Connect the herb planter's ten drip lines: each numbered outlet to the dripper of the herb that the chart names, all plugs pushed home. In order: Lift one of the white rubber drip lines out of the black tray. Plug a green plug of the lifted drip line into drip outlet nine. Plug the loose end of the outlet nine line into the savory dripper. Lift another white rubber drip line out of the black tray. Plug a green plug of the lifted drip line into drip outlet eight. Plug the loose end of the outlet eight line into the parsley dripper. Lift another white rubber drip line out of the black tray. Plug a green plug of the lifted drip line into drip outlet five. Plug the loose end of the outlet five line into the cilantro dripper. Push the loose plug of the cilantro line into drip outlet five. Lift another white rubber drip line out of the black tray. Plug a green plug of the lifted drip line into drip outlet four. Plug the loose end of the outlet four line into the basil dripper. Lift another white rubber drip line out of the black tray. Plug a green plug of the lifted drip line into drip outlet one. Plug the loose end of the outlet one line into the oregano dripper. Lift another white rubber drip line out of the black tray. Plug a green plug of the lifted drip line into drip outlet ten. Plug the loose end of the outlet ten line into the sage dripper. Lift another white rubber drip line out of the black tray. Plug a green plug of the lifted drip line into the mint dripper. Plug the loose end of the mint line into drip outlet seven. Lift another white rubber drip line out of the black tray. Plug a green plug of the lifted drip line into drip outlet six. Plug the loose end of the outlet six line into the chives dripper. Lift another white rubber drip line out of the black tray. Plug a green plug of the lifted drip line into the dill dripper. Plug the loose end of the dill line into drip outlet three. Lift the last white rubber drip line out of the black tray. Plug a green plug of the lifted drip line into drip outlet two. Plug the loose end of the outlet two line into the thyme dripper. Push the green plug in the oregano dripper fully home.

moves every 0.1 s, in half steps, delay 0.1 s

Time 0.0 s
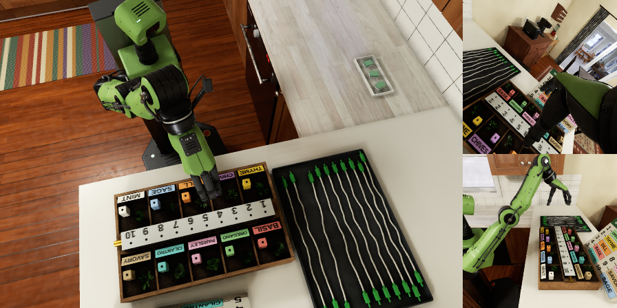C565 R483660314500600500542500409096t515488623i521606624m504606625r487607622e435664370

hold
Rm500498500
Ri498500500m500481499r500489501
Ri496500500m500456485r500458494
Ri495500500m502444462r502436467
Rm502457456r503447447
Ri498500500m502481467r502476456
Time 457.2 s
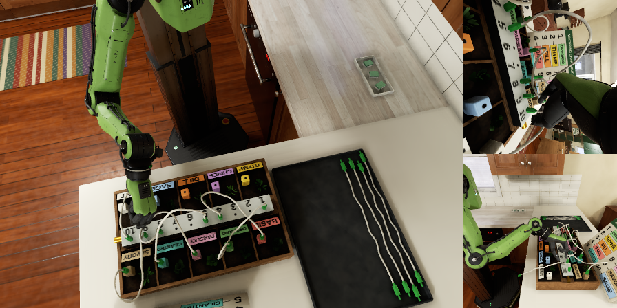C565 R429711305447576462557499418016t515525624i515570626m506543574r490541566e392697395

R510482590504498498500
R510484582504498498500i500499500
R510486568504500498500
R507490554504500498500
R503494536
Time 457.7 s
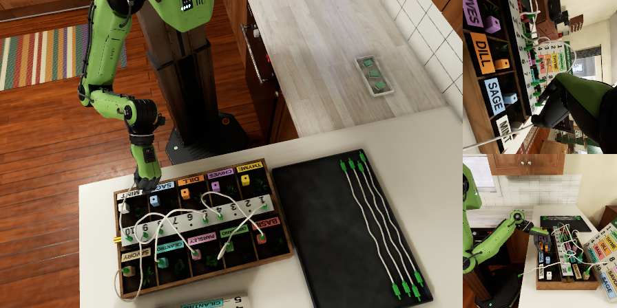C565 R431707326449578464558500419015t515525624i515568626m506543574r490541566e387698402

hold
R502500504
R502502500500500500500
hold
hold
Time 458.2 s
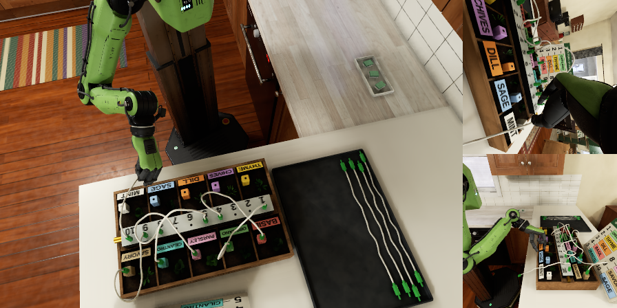C565 R432706329450579464559500419015t515525624i515568626m506543574r490541566e386698403

B500500505
B500500519
R502500500 B500500535
B500500543
R504500500500500500500 B500500537
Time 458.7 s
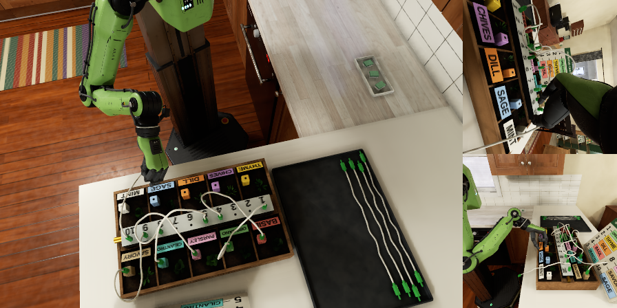C565 R441706328452579461564500423015t515525624i515568626m506543574r490541566e392698398

B500500521
hold
hold
R498500500
hold
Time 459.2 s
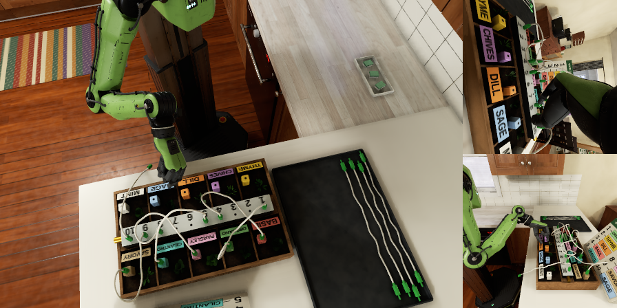C565 R449706328455579458568500427015t515525624i515568626m506543574r490541566e395698395

hold
hold
hold
R478500512504506508500
R457500523510512518500
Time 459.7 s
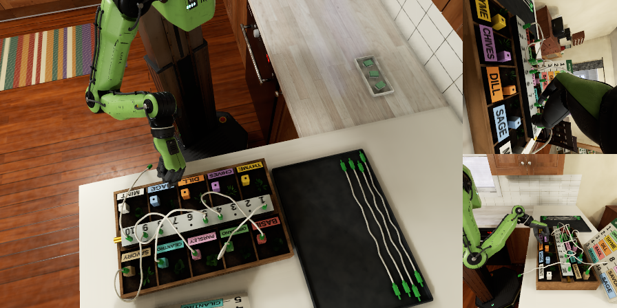C565 R448706328454579459567501426015t515525624i515568626m506543574r490541566e394697395

R437504531513514524500
R425508536513514528500
R415514540513514532500
R411518540511512532500
R413526540511506532500
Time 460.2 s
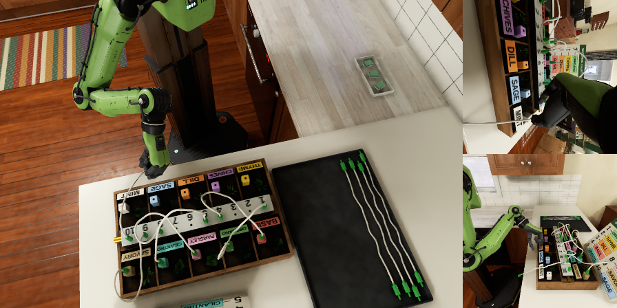C565 R429708338432569474555524420015t515525624i515568626m506543574r490541566e382689396

R417534540511500530500
R433550548512494522500
R453562553516488512500
R483572554516482496500
R507576550516478484500
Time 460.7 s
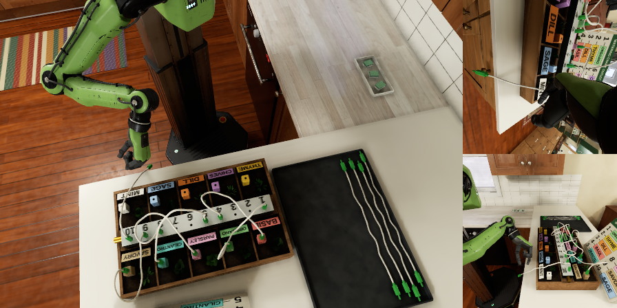C565 R411720350422558477553543427015t515525624i515568626m506543574r490541566e366676404

R519570542514474480500
R521562534511474478500
R519554530509474476500
R517550528509472478500
R513544528511472478500
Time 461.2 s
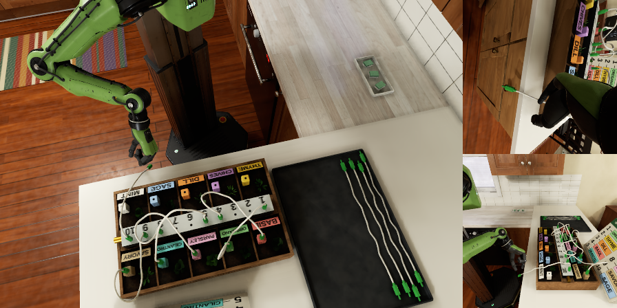C565 R416737359440573467575537446015t515525624i515568626m506543574r490541566e360669410

R509542528512472480500
R507538528514472480500
R507536526513474478500
R504532522514476480500
R500530514510480480500
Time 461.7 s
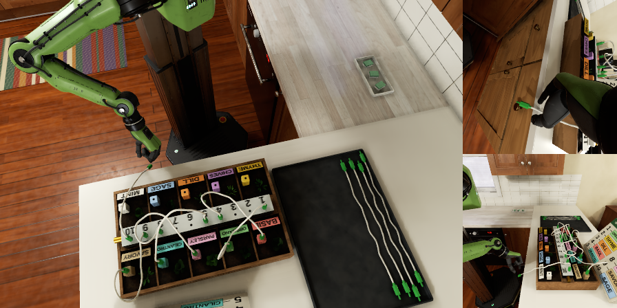C565 R419748366464586464592525470015t515525624i515568626m506543574r490541566e355658407

R498526504506486482500
R498520494502490486500
R498512494500494492500
hold
hold
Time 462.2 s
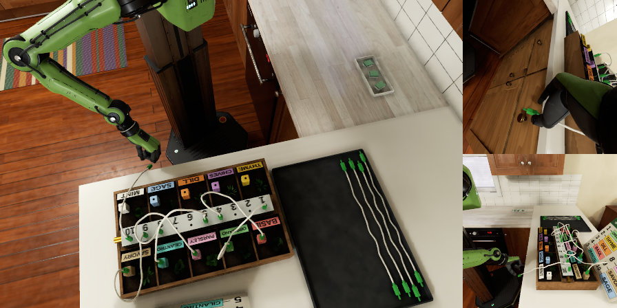C565 R419754366479591464597515481015t515525624i515568626m506543574r490541566e355657407

hold
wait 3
R500502496498508502500t500503499i500496499
R500506492494514504500t501508498i501492498m500500498r500500498
R502510490492520506500t500502499i500497499m500501500r500499500
R502512492492522508500t500505499i500495499m500500499r500500499
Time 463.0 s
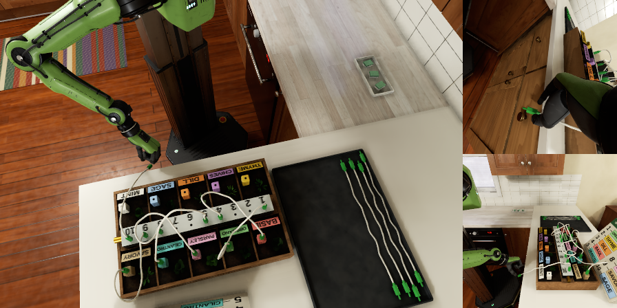C565 R419755365474589463595516474008t515530623i516563624m507543573r490541565e356663413

R502516492494520508500t501507499i501493499m500500497r500500497
R500522492496516506500t501508498i501492498r500500497
R496524492t499495501i499506501m500500502r500500502
R494522492498502500500t499492502m500500502
R496514494
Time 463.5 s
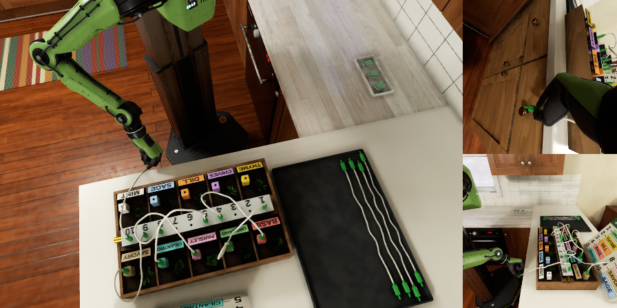C565 R418759363465586464590520461004t516533623i516561624m507543572r490540564e360674422

Rm500500502
hold
hold
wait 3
Rt500506500i500496500
R500500500
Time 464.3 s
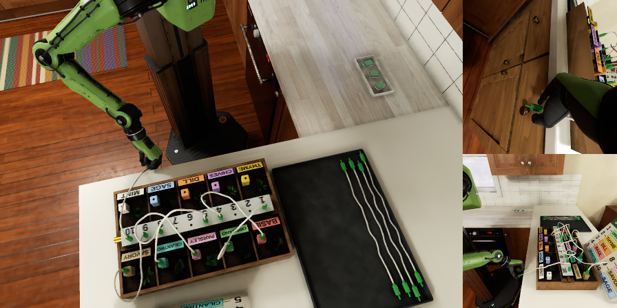C565 R418761362465586463590519461012t515527624i515567625m507543575r490540566e361674422

hold
Rt500504500i500496500
Rt500504500i500496500
Rt500504500
Rt500502500
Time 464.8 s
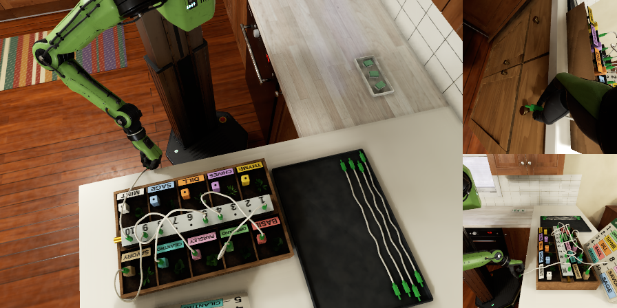C565 R418761362465586463590519461002t515535624i515561625m507543575r490540566e361674422

Rt500503499i500496499m500500499
Rt501507497i502492497m500500497r500500497
Rt501510496i502489496
Ri502491497m500500497r500500497
Rt501511497m500500497r500500497
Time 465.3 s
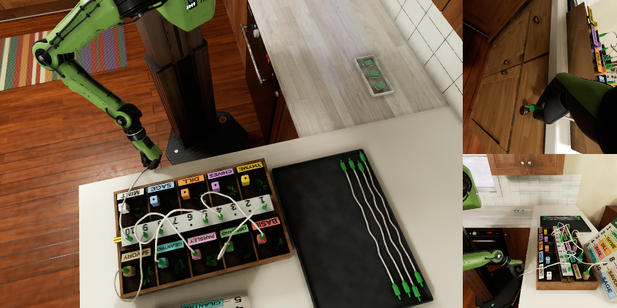C565 R418761362465586463590519461001t515535624i516559625m507543572r490540563e361674422

Ri501491498m500500497r500500497
Rm500500497
Rt501510497i501490497m500500497r500500497
hold
R498486504502502504500t501515494i502485494m500500497r500501497
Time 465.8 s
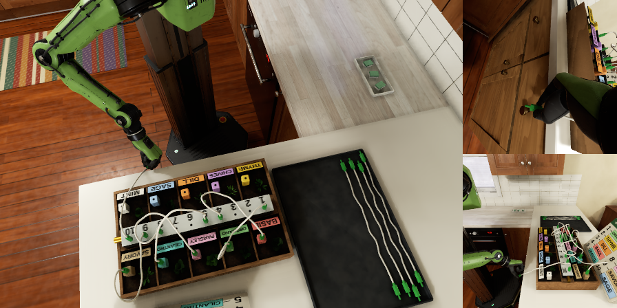C565 R418761362465586463590519461000t515536624i516559625m507543567r490540559e361674422

R494462510506502508500t502517494i503484494m500500497
R490440516506504514500t502518493i503483493
R486430518505508524500m500501498r500501499
R484434508499512530500
R484444490493516530500m500501499r500501499
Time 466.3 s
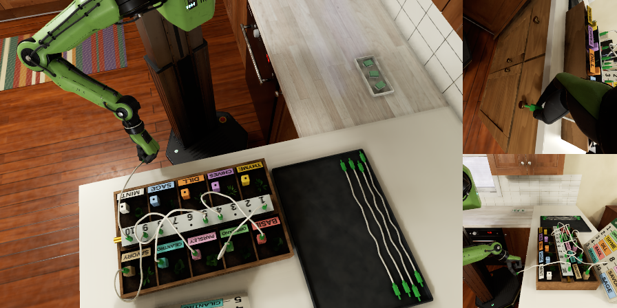C565 R415748365453582468585532458000t515536624i516558625m507544564r490542557e357664411

R483448472489520528500
R483444458485522526500
R485434446483524522500
R489426440478524518500
R493418436476522517500
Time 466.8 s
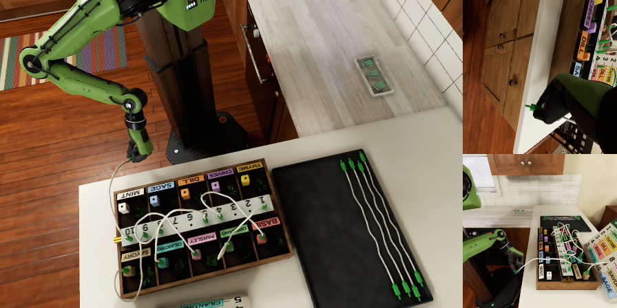C565 R409732356430565471566543438000t515536624i516558625m507545563r490543556e361668404

R499414436476520513500
R508416434474514507500
R520424432476506501500
R532436429476498493500
R544454431478490483500
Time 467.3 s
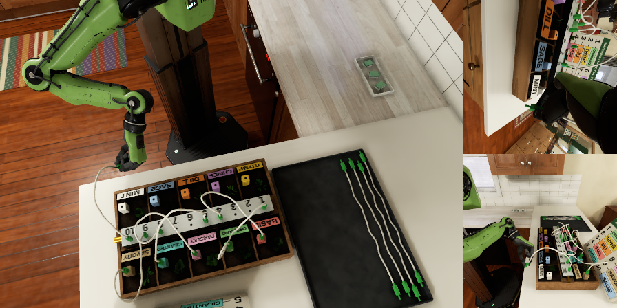C565 R412711339423554468555532422000t515536624i516558625m507545563r490543556e366668392

R553472439481486474500
R555486447485484470500
R555498453489484468500
R553512457493482468500
R547528461497484470500
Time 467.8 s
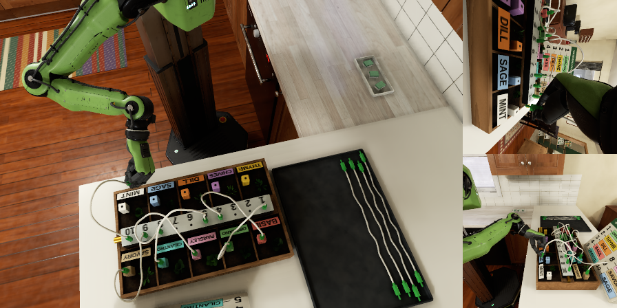C565 R426707323442565451568506427000t515536624i516558625m507545563r490543556e368667389

R537544469501488478500
R528548481504492486500
R518540492504496494500
R508526498504498498500
R504512500
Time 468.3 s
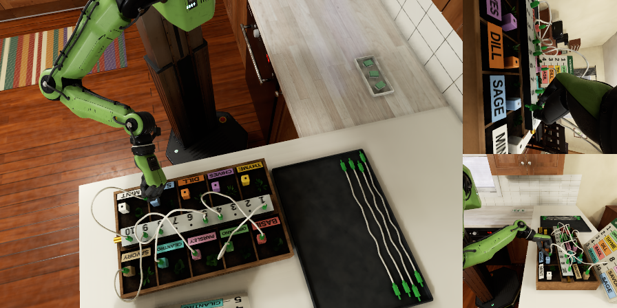C565 R434717317455573448573497432000t515536624i516558625m507545563r490543556e373679394

hold
hold
hold
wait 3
R500504500
R500506502
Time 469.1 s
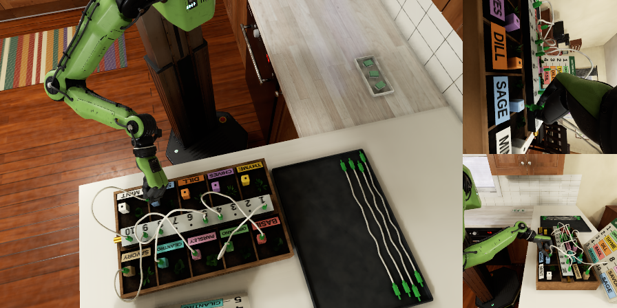C565 R434718317456573448574497432000t515536624i516558625m507545563r490543556e373680395

R500508502
R500508500
R502508500502500500500
R502506502
R502506502
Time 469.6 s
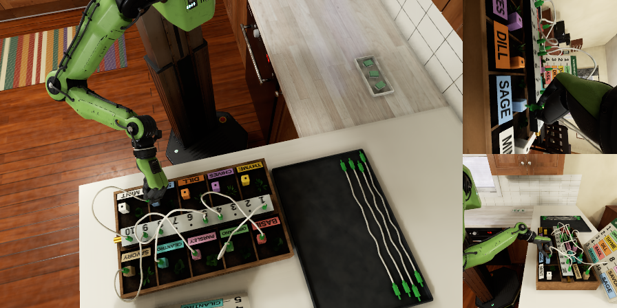C565 R434720317456574449574498432000t515536624i516558625m507545563r490543556e374681396

R500506502500498498500
hold
hold
hold
Rt504515495i503486495r500501500
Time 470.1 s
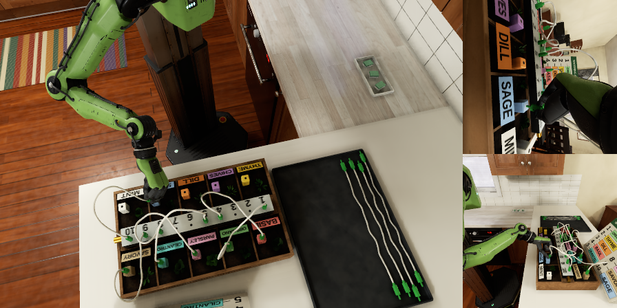C565 R434721318457574449574497433000t514537624i516559625m507545563r490543556e374681396

Rt504513496i502488496
R502504502500498500500t504512497i502489497
R504504504t503511497i501490497
R504502508t503510497
R504502510502498498500t504509497
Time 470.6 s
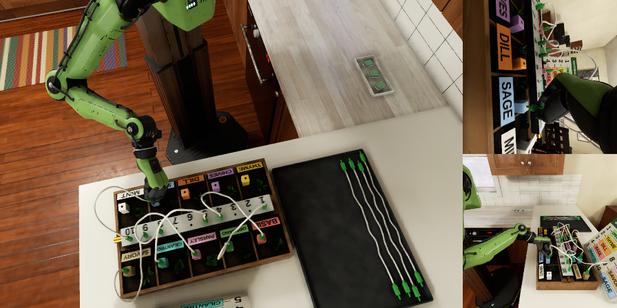C565 R435721318458574448575497434000t514537624i516560626m507545563r490543556e374681396

R506504510502498496500t504508497i502491497
R506502510502500496500i501491497
R502502506502504496500
R500504502502506496500t500508497
hold
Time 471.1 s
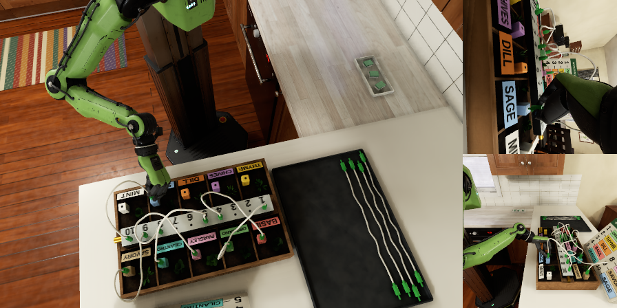C565 R436721320460576449574495433001t516536624i516559625m507545563r490544556e373681397

Rt500508498
R500502500
hold
hold
hold
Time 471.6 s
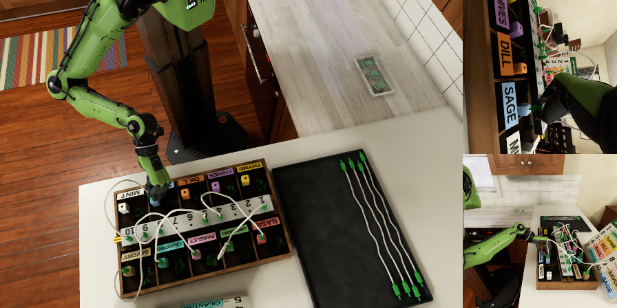C565 R436721320460577450574495433001t514536624i516559625m507545563r490544556e373681397

hold
R496504500t503516495i503485495m499500501r500499501
R492508502t504525489i505475489
R492510502502500500500t505529487i506471486
R494514500m500500499
R494516500502500500500t504528487r500501499
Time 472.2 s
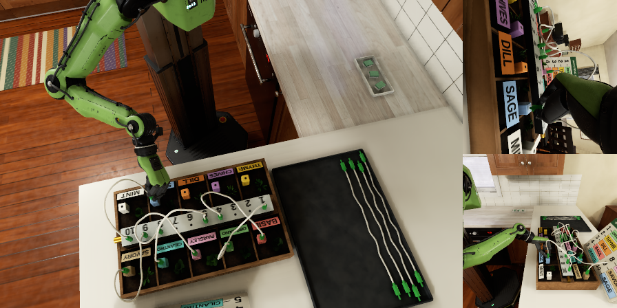C565 R435722320460577450574495433000t515538624i516560625m506545564r490543557e373680397

R494518500
hold
hold
hold
hold
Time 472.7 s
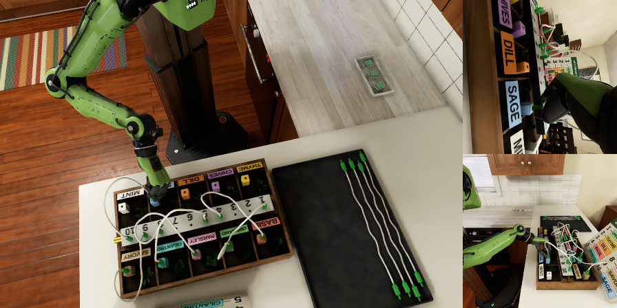C565 R436723320461577450574495433000t514538623i516560625m506545563r490544556e373680397

hold
hold
hold
R494512500
hold
R494516500
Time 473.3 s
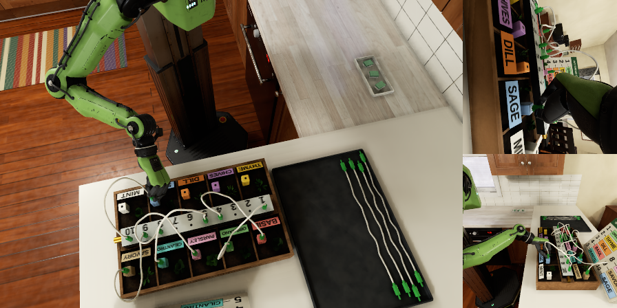C565 R436723320461577450574495433000t513538623i516560625m506545563r490544556e373681397

R492522500504500502500
R490524500
R490522500
R490522500
R488522500
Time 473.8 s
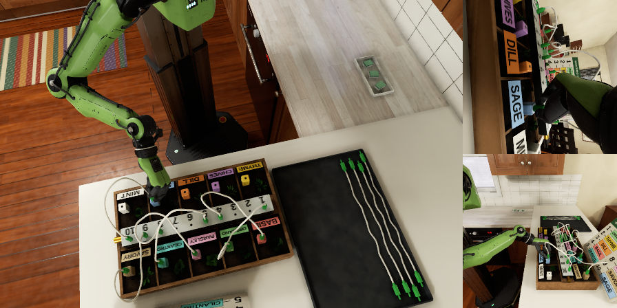C565 R435724321461578450575495434000t511539623i515561625m506545563r490544556e373681398

R490520498
R492518498
R496506498
R498494498500502502500
R498494498
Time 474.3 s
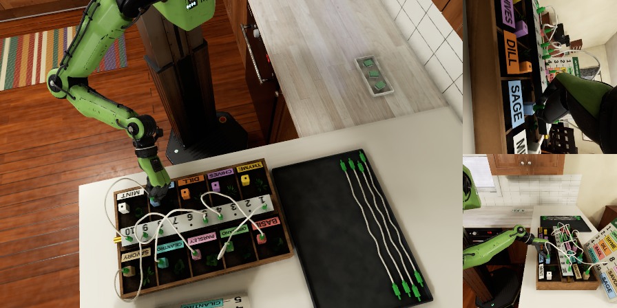C565 R435724320460577451574495433000t513539623i515560625m506545563r490544556e373682398

hold
hold
hold
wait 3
Rt503515494i503484494
Rt499500500i500499500
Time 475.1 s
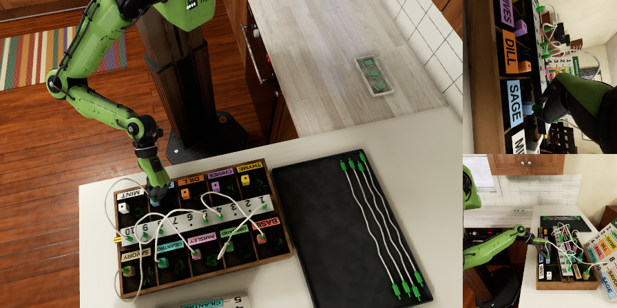C565 R435724320460577451574496433000t514538623i516561626m506545563r490544556e373681398

Rt500498500i500501500
Rt500497500i499502500
Rt500497500i499503500
Rt500491500i499507499m500500502r500499502
Rt501491500i500507499m500497504r500499505
Rt501492501i500503500m500499507r500499505
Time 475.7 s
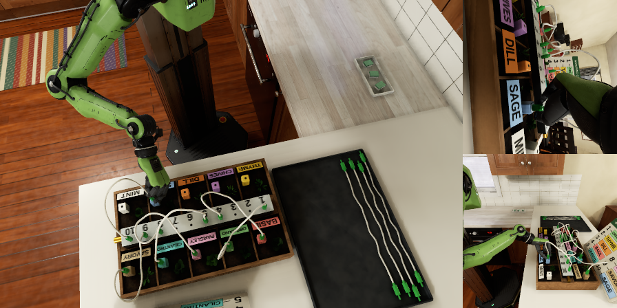C565 R435724320460577451574496433011t514530624i515568625m506544565r490543558e373681397

Rm500500504r500499505
Ri500499500m500501506r500499505
Rt501499500m500500505r500499504
Rm500500505r500498504
R504492506r500499503
